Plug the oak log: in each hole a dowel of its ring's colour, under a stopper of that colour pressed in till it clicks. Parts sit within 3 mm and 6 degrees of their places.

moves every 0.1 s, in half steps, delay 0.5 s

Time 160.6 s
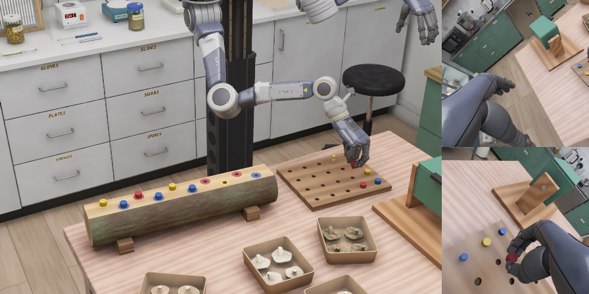C530 R595738646500600499573500431011t515533624i524559626m506560625r491540559l479541554e499707675 L645669710500600500453500588096t515512623i521394624m504394625r487393622l472396602e571644707

R400474467500522500500e445508506
R400480467502524501500
R400482467502524501500
R398486465500524500500
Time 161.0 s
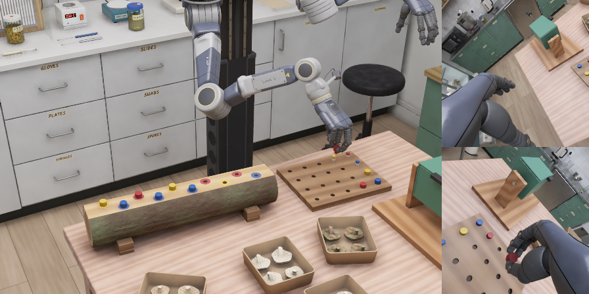C530 R577725640500600499566500425011t515533624i524559626m506560625r490541558l479542552e488706673 L645669710500600500453500588096t515512623i521394624m504394625r487393622l472396602e571644707

R398488465499524502500e452508516
R398492465500526503500e453504515
R398494465502524501500e456504518
R400494467500522500500e459506520
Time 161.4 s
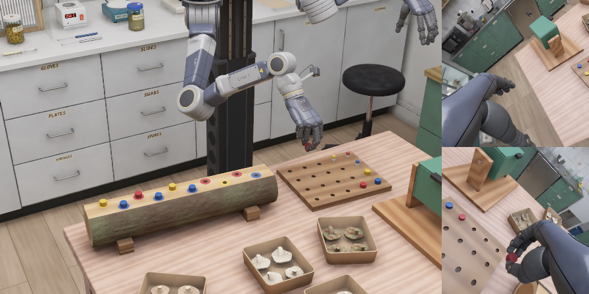C530 R554720632500600500552500414011t515533624i524559626m506560625r490543557l479541552e476709675 L644669710500600500453500588096t515512623i521394624m504394625r487393622l472396602e571644707

R398496468500522500500e462506520
R397498467500520500500e463504521
R398498465499516502500e465500520
R401498465499514502500e467498517
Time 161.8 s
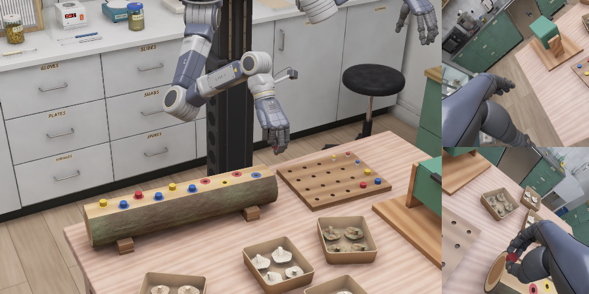C530 R531718624500600500535500406011t515533624i524559626m506560625r490543557l479541552e465711680 L644669710500600500453500588096t515512623i521394624m504394625r487393622l472396602e571644707

R407498467500510500500t499507498i499496498e470496514
R416498472500506500500e474494512
R438498481499504502500e481494507
R459498489
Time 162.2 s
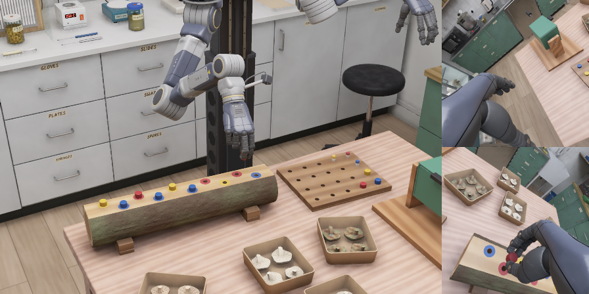C530 R508718616500600500520500402011t515533624i524559626m506560625r490543557l479541552e457712685 L644669710500600500453500588096t515512623i521394624m504394625r487393622l472396602e571644707

R480500496
hold
R502502504
hold
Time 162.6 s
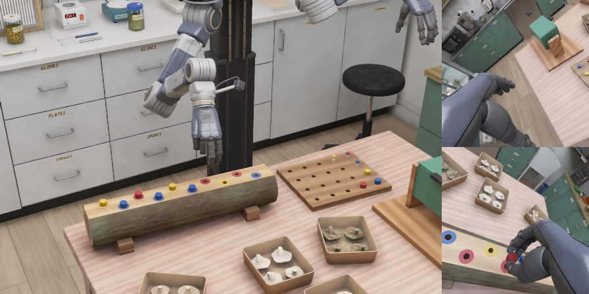C530 R490718609500600500515500401011t514533624i524558625m506560625r490543557l479541552e451712688 L644669710500600500453500588096t515512623i521394624m504394625r487393622l472396602e571644707

hold
hold
Rt501507498i499496499
hold
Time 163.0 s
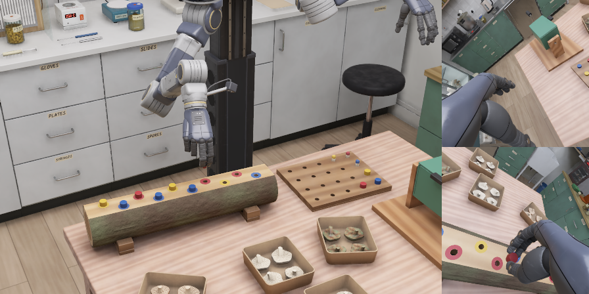C530 R487718608500600500515500401011t514533624i524558625m506560625r490543557l479541552e450712689 L644669710500600500453500588096t515512623i521394624m504394625r487393622l472396602e571644707

R502498501
hold
R500500503
R502516504
R503532505
R502538504
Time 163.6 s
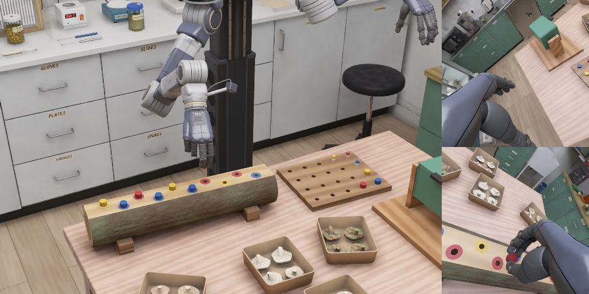C530 R487719608500600500515500401011t514533624i524558625m506560625r490543557l479541552e450712689 L644669710500600500453500588096t515512623i521394624m504394625r487393622l472396602e571644707

R500534503
R500528503
R500522503
R500518503
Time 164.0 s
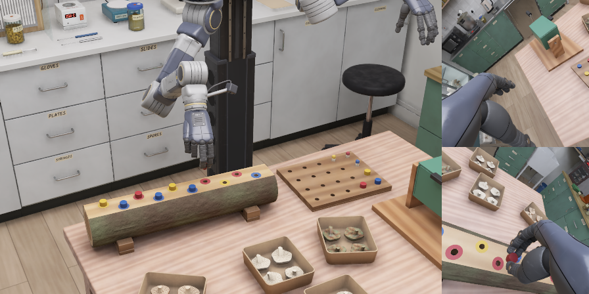C530 R488721608500600500515500401011t514533624i524558625m506560625r490543557l479541552e451714691 L644669710500600500453500588096t515512623i521394624m504394625r487393622l472396602e571644707

R500514503
R500508503
hold
hold
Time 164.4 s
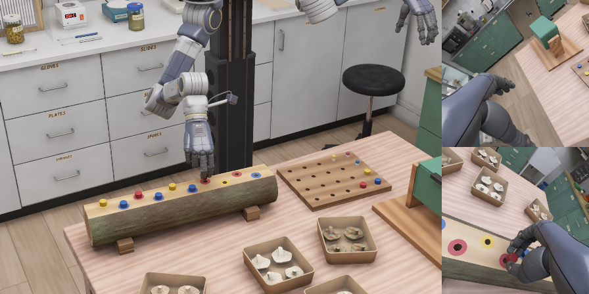C530 R488729608500600500515500401011t514533624i524558625m506560625r490543557l479541552e452717694 L644669710500600500453500588096t515512623i521394624m504394625r487393622l472396602e571644707

hold
hold
R503498503
hold
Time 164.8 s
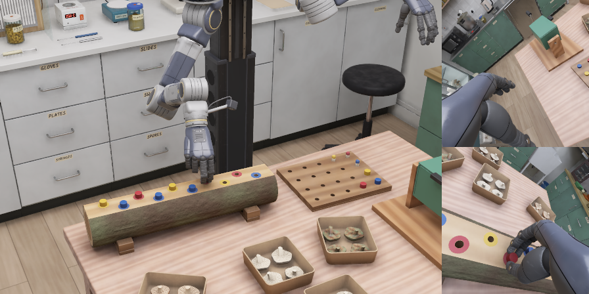C530 R488732608500600500515500401011t514533624i524558625m506560625r490543557l479541552e453718695 L644669710500600500453500588096t515512623i521394624m504394625r487393622l472396602e571644707

R502498504
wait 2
R502496504t501506499i499497499m500497499
Rt500502500i500499500m500499500
R502494501t500499500i500501500m500501500
R502490501t500498500i500502500m500502500
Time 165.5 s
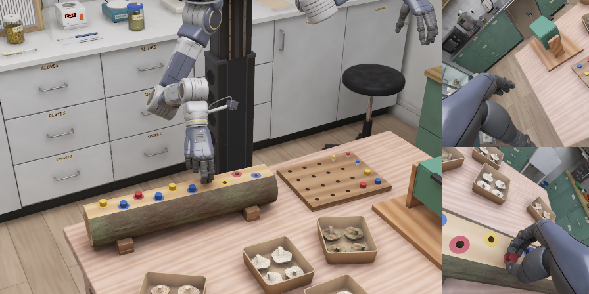C530 R488732608500600500515500401011t514533624i524558625m506560625r490543557l479541552e453718695 L644669710500600500453500588096t515512623i521394624m504394625r487393622l472396602e571644707

R502486501t500497500i500503500m500503500
R502482501t500496500i500504500m500504500
R501482493t501498500i500505500r500500502l500499502
R502484483r500498503l500498504
R503492481r500498504l500499503
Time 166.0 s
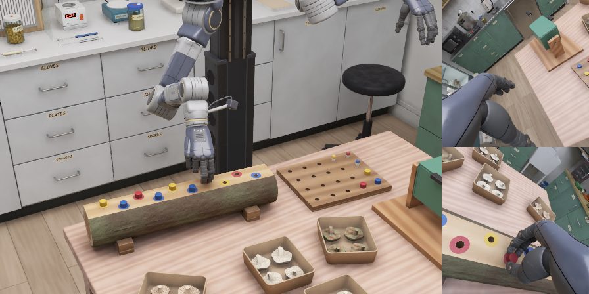C530 R488731608500600500515500401014t514531625i524559625m506561625r490543557l479541552e453718695 L644669710500600500453500588096t515512623i521394624m504394625r487393622l472396602e571644707

R502500483r500500502l500500503
R501510490r500500502l500500503
R500514497r500500502l500500502e497498500
R502516501r500500502
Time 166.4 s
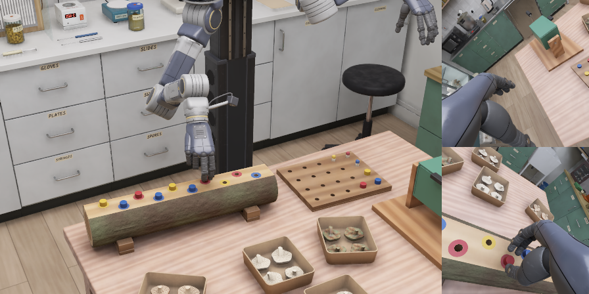C530 R488728607500600500515500401022t514528625i524564625m506565625r490542558l478541553e452715692 L644669710500600500453500588096t515512623i521394624m504394625r487393622l472396602e571644707

R500526503r500500502l501500501
R500534503t501500500r500500502
R500540500
Rr500499501l500499501
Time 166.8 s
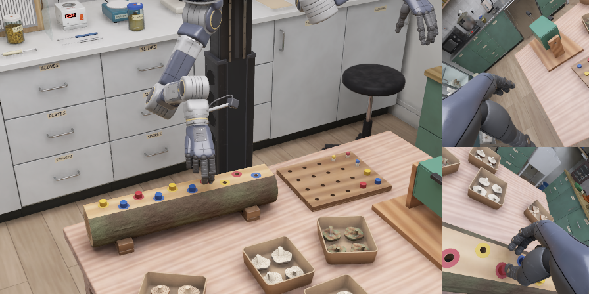C530 R488728603500600500515500401023t514527624i524565625m506565625r490541562l478540558e452714690 L644669710500600500453500588096t515512623i521394624m504394625r487393622l472396602e571644707

Rr500499501
R498538499
Rt502499502
R497536500
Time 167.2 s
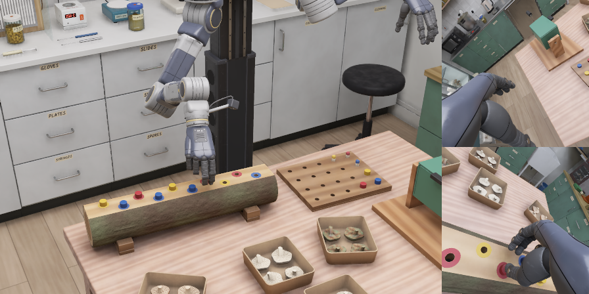C530 R489729604500600499515499401022t514528624i524565625m506565625r490541565l479540559e452714690 L645669711500600500453500588096t515512623i521394624m504394625r488393622l472396602e571644707

R499518502t503499502
R503498503t502502501i500496500m500497500
R520478514t501502500i500498500m500498500
R541462532497496500500t501508498i499495499m500495499r500501498l501501498
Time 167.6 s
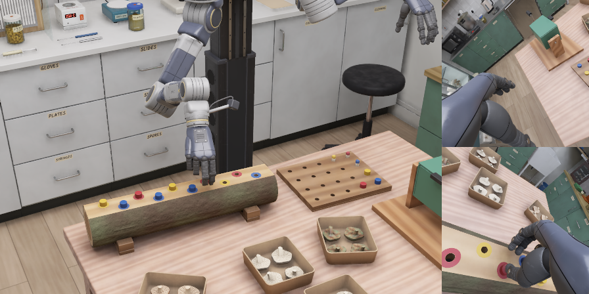C530 R489729604500600499515500401022t514528623i524565625m506565625r490540566l478539560e452714690 L645669711500600500453500588096t515512623i521394624m504394625r487393622l472396602e571644707

R565466553497492500500t500508498i499496499m500495499r500500497l501500497
R583482566498490499500t500499500i500501500m501500500r500500501l500500501e517508499
R587494567500486500500t500497501i500501501l500500502e518508500
R588500563500482500500e524508497
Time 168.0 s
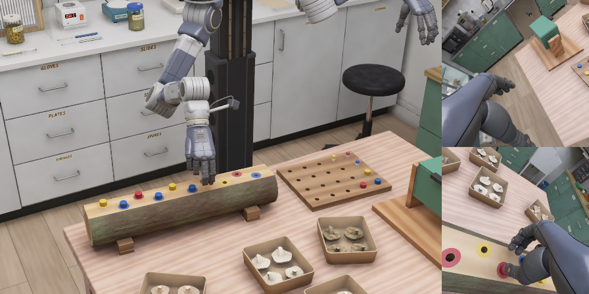C530 R489728603500600501515501401019t515529625i524563625m506564625r490540566l478539560e453714689 L644669710500600500453500588096t515512623i521394624m504394625r488393622l472396602e571644707

R588500563500480500500e527508497
R587500564500478500500e528506492
R587500564501476498500e529504491
R587502564503474500500e530502489
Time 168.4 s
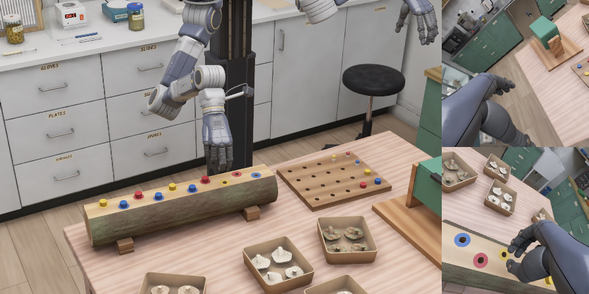C530 R505723615500600500521500402012t515534624i523561625m506561625r490540565l479539559e456716689 L644669710500600500453500588096t515512623i521394624m504394625r487393622l472396602e571644708

R587504564500474500500e532500488
R587506564500474500500e533500486
R587508564500474500500e534498485
R587508564500472500500e537496484
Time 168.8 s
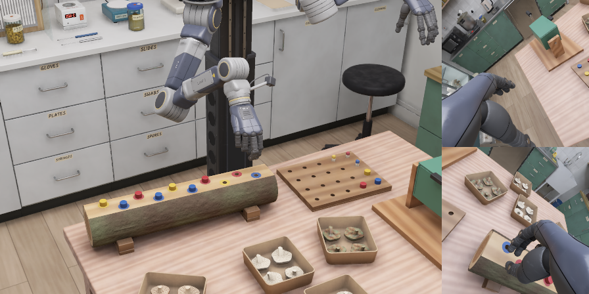C530 R524723628500600499536499407014t515532624i523561626m507562625r490540566l479539560e462717688 L644669710500600500453500588096t515512623i521394624m504394625r487393622l472396602e571644707

R586512563501474498500e541496485
R586514563501476498500e546496487
R586518563498478499500e547496488
R584524562498482499500e549496492
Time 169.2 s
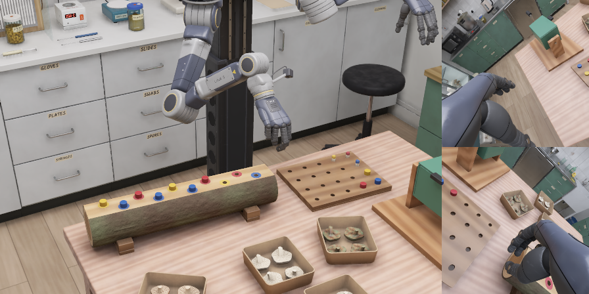C530 R544724642499600500554500416014t515532624i523561626m507562625r490540566l479539560e470717685 L644669710500600500453500588096t515512623i521394624m504394625r487393622l472396602e571644707

R583534560501484498500e549498498
R577542558500486500500e547500504
R562552548500492500500e536506513
R547560535501496498500e523512517
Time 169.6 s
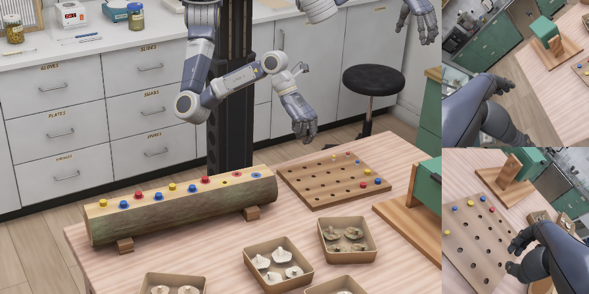C530 R563727656500600500570500428014t515532624i523561626m507562625r490540566l479539560e480716682 L644669710500600500453500588096t515512623i521394624m504394625r487393622l472396602e571644707

R526554519500498497500
R508540509
R499520504
hold
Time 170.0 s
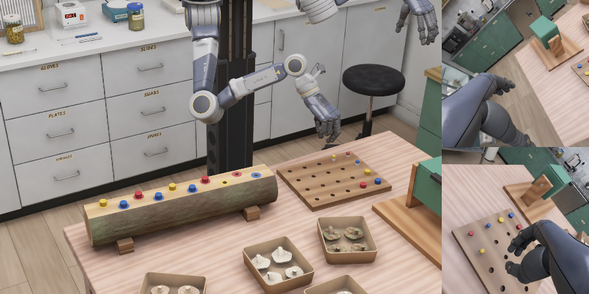C530 R581736669499600500578501437014t515532624i523561626m507562625r490540566l479539560e490716682 L645669710500600500453500588096t515512623i521394624m504394625r487393622l472396602e571644707

hold
hold
hold
hold
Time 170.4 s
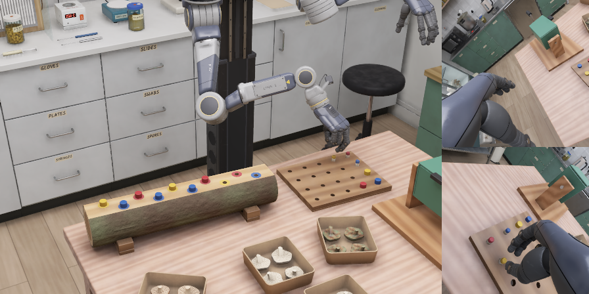C530 R586746672500600500578500438014t515532624i523561626m507562625r490540566l479539560e490719686 L645669710500600500453500588096t515512623i521394624m504394625r487393622l472396602e571644707

R497498500
hold
R497500500
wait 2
R499516502
R497534503t500504500i500495500m500496500
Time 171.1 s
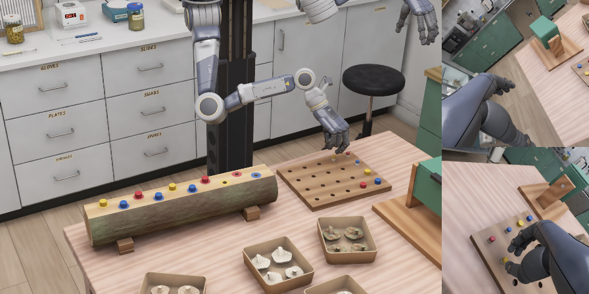C530 R586747672500600500578500438014t515532624i523561626m507562625r490540566l479539560e490719686 L645669710500600500453500588096t515512623i521394624m504394625r487393622l472396602e571644707

R497534503t500505500i500494500m500495500
R497526503t500505500i500494500m500495500
R499514502t500504500i500494500m500495500
Rt500502499i500498499m499499499
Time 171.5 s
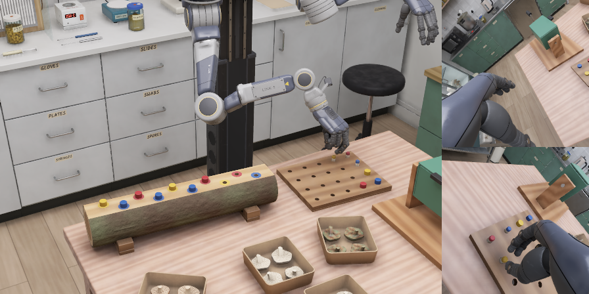C530 R586748672500600500578500438014t515532624i523561626m507562625r490540566l479539560e490719686 L645669710500600500453500588096t515512623i521394624m504394625r487393622l472396602e571644707

Rt500507497i499496497m499498498r500500498l500500498
Ri499497498r500500497
Rt501508498i499496499m500497499r500500497l501500497
R499496502t501507498r500500497
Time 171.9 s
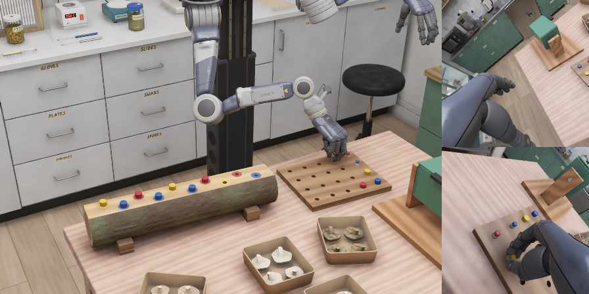C530 R586754672500600500578500438005t515536625i524556627m507557626r490540566l479539560e488721689 L645669710500600500453500588096t515512623i521394624m504394625r488393622l472396602e571644707

R499486502r500500497l501500498
R499472502t501506498i499495498r500500497l500500498
R499450502e511480475
R494428498r500501498l500500498
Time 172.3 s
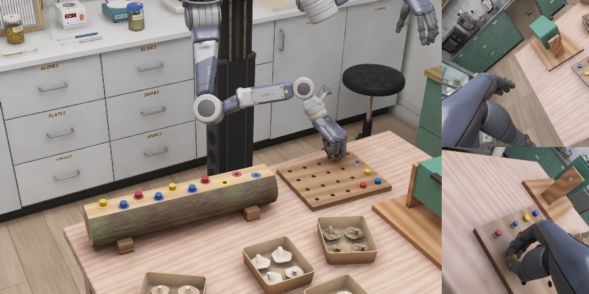C530 R586754672500600500578500438004t515537624i524555626m506557625r490540563l479539558e488722689 L645669710500600500453500588096t515512623i521394624m504394625r487393622l472396602e571644707

R481416489500502500500
R466414478500504500500
R449424464500508500500r499501499l500501499
R435438452502512501500
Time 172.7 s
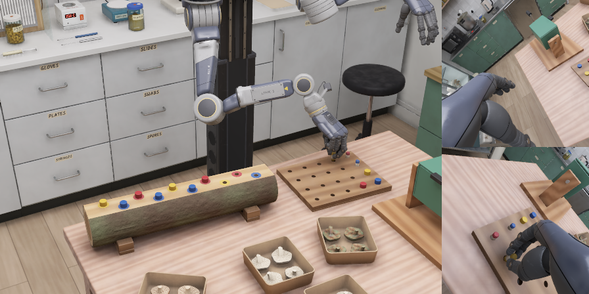C530 R586748672500600500578500438003t515537624i524555625m506557625r490540560l479539555e489719686 L645669710500600500453500588096t515512623i521394624m504394625r487393622l472396602e571644707

R428452446502516501500e465486483
R423462445499520502500e458490488
R420470442499522502500
R422474441500522500500
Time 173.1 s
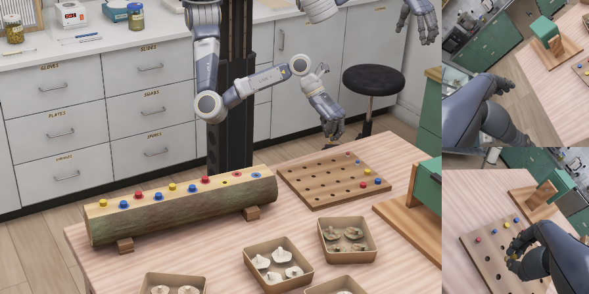C530 R579730667501600500576499435003t515537624i524554625m506557625r490541559l479540553e489715681 L645669710500600500453500588096t515512623i521394624m504394625r487393622l472396602e571644707

R420480442500524500500
R419486441500526500500
R417488440500526500500e459496505
R419490441499524502500
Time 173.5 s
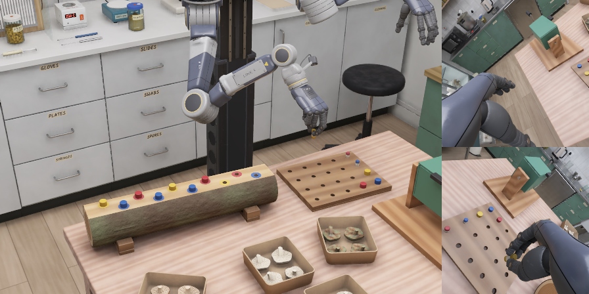C530 R562721654500600500566500425003t515537624i524554625m506557625r490542558l478540553e480713679 L645669710500600500453500588096t515512623i521394624m504394625r487393622l472396602e571644707

R419492441499524502500
R419494441500524500500
R419496441500522500500
R420498439499520502500e469490502
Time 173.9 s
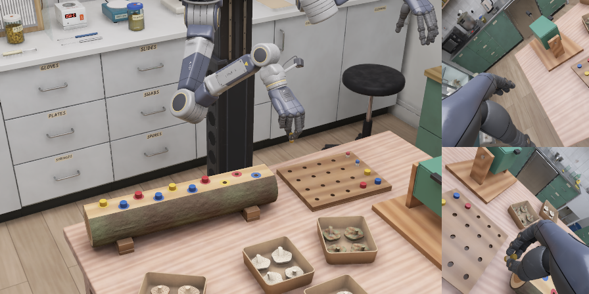C530 R544718641501600500550500413003t515537624i524554625m506557625r490542558l478540553e471714681 L645669710500600500453500588096t515512623i521394624m504394625r487393622l472396602e571644707

R420498439499516502500
R419498441500514500500
R425498446500510500500
R435498452499506502500
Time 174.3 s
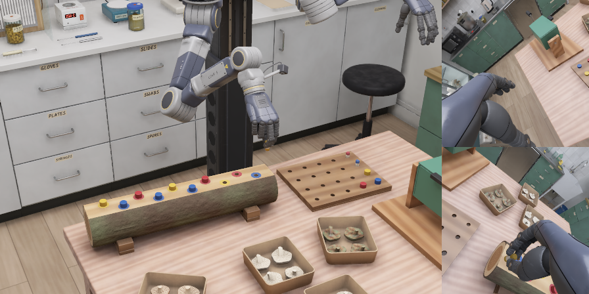C530 R526717627501600500534500406003t515537624i524554625m506557625r490542558l478540553e464714683 L644669710500600500453500588096t515512623i521394624m504394625r487393622l472396602e571644707

R453498465
R470498480
R485500493e490494499
R496502499
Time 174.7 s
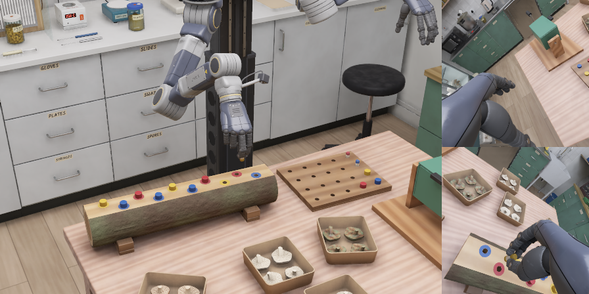C530 R508717613500600501524500403003t515537624i524554625m506557625r490542558l478540553e458712684 L644669710500600500453500588096t515512623i521394624m504394625r487393622l472396602e571644707

hold
R502500504
hold
hold
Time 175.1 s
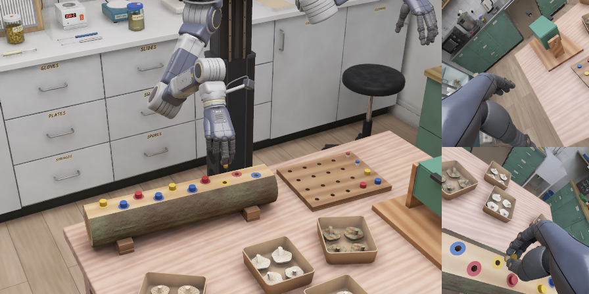C530 R500717607500600500523500403003t515537624i524554625m506557625r490542558l478540553e455710683 L644669710500600500453500588096t515512623i521394624m504394625r487393622l472396602e571644707

hold
hold
hold
R502498504
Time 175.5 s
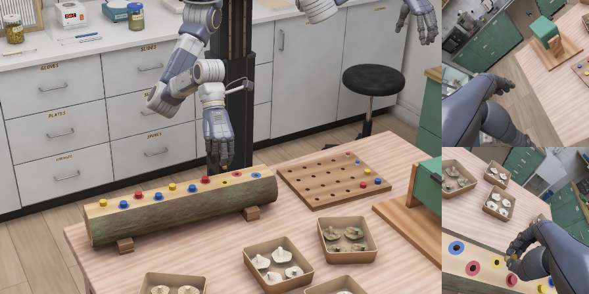C530 R500717607500600500523500403003t515537624i524554625m506557625r490542558l478540553e455710684 L644669710500600500453500588096t515512623i521394624m504394625r487393622l472396602e571644707

hold
R502498504
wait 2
R502518501
R500536500
R499538502
R500534503
R500526503
R500520503
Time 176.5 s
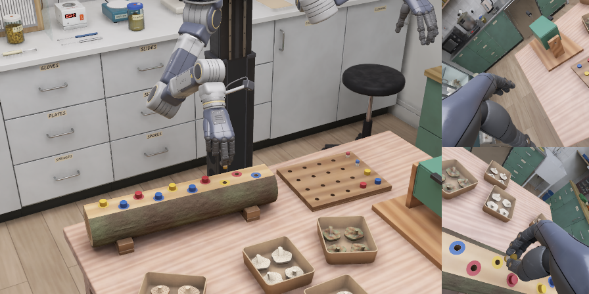C530 R501719607500600500523500403003t515537624i524554625m506557625r490542558l478540553e455711684 L644669710500600500453500588096t515512623i521394624m504394625r487393622l472396602e571644707

R500516503
R500512503
R500506503
hold
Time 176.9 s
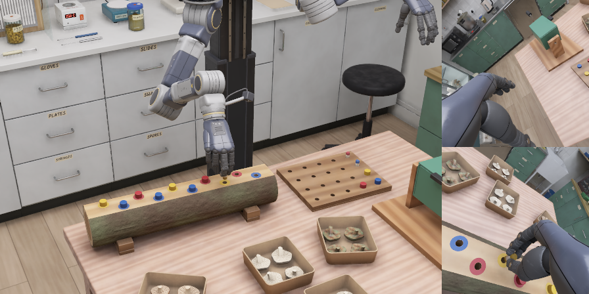C530 R501727607500600500523500403003t515537624i524554625m506557625r490542558l478540553e456715688 L644669710500600500453500588096t515512623i521394624m504394625r487393622l472396602e571644707

hold
hold
R500504503
R500508503t502505499i499497499r500501499l500501499
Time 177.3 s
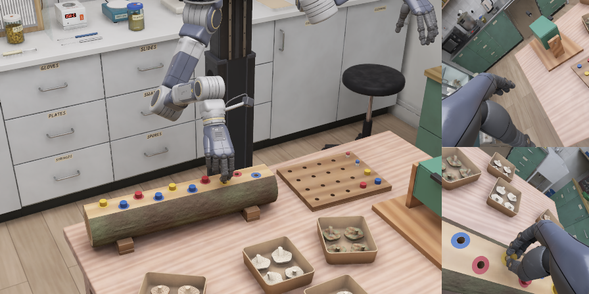C530 R501730607500600500523500403003t515537624i524554625m506557625r490542558l478540553e456716690 L644669710500600500453500588096t515512623i521394624m504394625r487393622l472396602e571644707

R500508503t501502500i500499500m500499500r500500499l500501500
Rt500499500i500501500m500501500r500499500l500499500
R500498503t499498500i500502500m500503500r500500501l500499501
R500490503t500497500i500503500m500504500
R503476503
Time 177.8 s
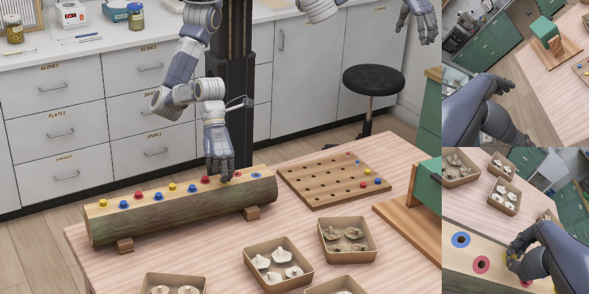C530 R501731607500600500523500403003t515537624i524554625m506557625r490542558l478541553e457717690 L644669710500600500453500588096t515512623i521394624m504394625r487393622l472396602e571644707

R510462506t500497500i500504500m500502500r500500501
R537462518t500495500i500508500m500505500r500500502l501499502e504482474
R567468529500498500500t500495500r500501503l501498503
R587480537500494500500r500501504l501498503
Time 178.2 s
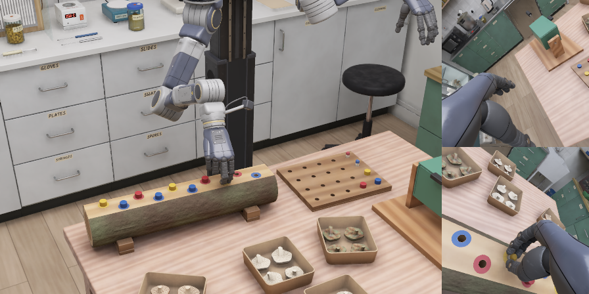C530 R500731607500600500523500403009t515535624i524557626m506560625r490542558l478540553e457717691 L644669710500600500453500588096t515512623i521394624m504394625r487393622l472396602e571644707

R595492542500490500500r500500502l501499502
R597498544500486500500r500500502l501500502
R597498544500484500500e535492477
R595500542500482500500r500500502e535488477
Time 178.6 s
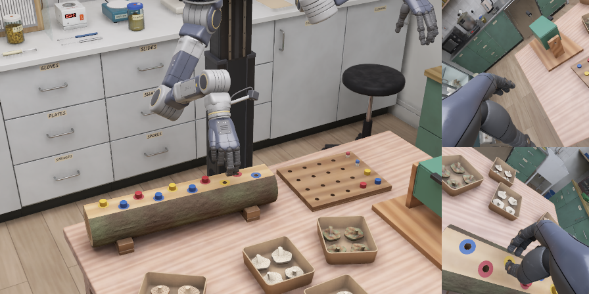C530 R508724610500600500523500403020t515530624i524564626m506565625r490542560l478539555e458714686 L644669710500600500453500588096t515512623i521394624m504394625r487393622l472396602e571644707

R595500542500480500500r500499501l500501501e541490480
R595502542500478500500e544490480
R595502542501478498500r500499501e545490481
R595504542501478498500l500500501e547488482
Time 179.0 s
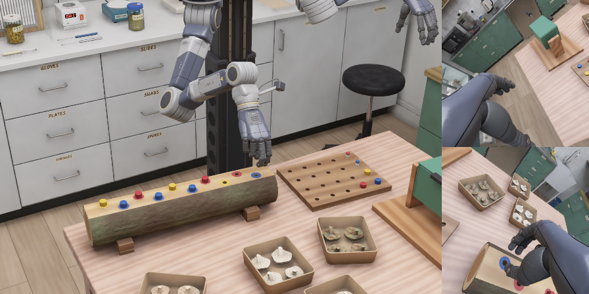C530 R530723619500600500533500405022t515528624i524566626m506566625r490542563l479538558e466713681 L644669710500600500453500588096t515512623i521394624m504394625r487393622l472396602e571644707

R595506542500476500500r500499501e548486484
R594508541498476499500e551486486
R594508541498478499500e554486489
R594512541498480499500e557484491
